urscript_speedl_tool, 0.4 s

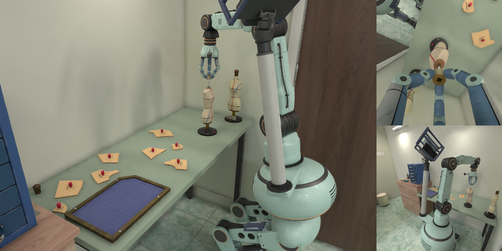R 105 315 1404, -1 100 0, -82 -1 58, 19, tips 0 -18 147, 15 9 147, -15 9 147. Base. Camera 631, 0 39 92, 100 0 0

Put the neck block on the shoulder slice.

speedl(in_tool([-0.002, 0.000, 0.011, 0.00, 0.00, 0.00]), a=5)
rq_move(246)
set_thumb([0.000, 0.000, 0.000])
set_index([0.000, 0.000, 0.000])
set_middle([0.000, 0.000, 0.000])
set_base([0.000, 0.000, 0.000])
